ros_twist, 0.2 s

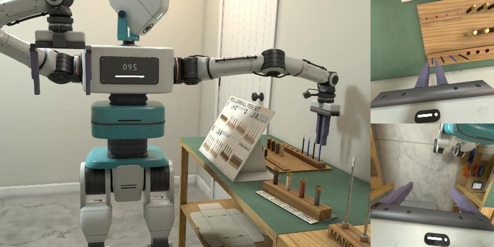R 350 -200 351, 0 0 -100, 0 100 0, 128. L 125 785 118, 0 0 -100, -100 -7 0, 18. Base. Camera 1437 -66 486, -96 20 -21, 20 98 3

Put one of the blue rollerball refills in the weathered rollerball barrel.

right_twist: {linear: {x: 0.000, y: 0.000, z: 0.000}, angular: {x: 0.00, y: 0.00, z: 0.00}}
right_gripper: {position: 0.128}
left_twist: {linear: {x: -0.001, y: 0.000, z: -0.079}, angular: {x: 0.00, y: 0.00, z: 0.00}}
left_gripper: {position: 0.018}
cmd_vel: {linear: {x: 0.000, y: 0.000}, angular: {z: 0.00}}
